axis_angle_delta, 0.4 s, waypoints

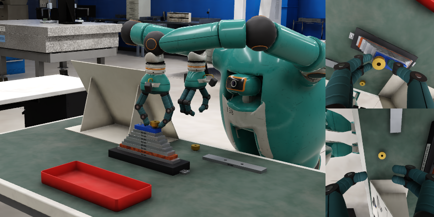R 316 -48 123, -1 0 -100, 98 18 -1, 47, tips 0 -33 129, 12 32 131, -12 31 130. L 529 -1 137, 1 0 -100, 54 -84 1, 32, tips 0 25 145, 12 -24 147, -12 -24 147. Base. Camera 1454 1155 499, -62 -75 -21, -77 64 1

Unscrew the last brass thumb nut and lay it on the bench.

right position: 0.0 0.0 0.0; gripper: 4.7; thumb: 0.0 0.0 0.0; index: 0.0 0.0 0.0; middle: 0.0 0.0 0.0
left position: -0.1 0.0 0.0; rotation: 0.01 0.00 -1.00 54.5; gripper: 3.2; thumb: 0.0 -0.1 0.0; index: 0.0 0.0 0.0; middle: 0.0 0.0 0.0
base: 0.0 0.0 0.0
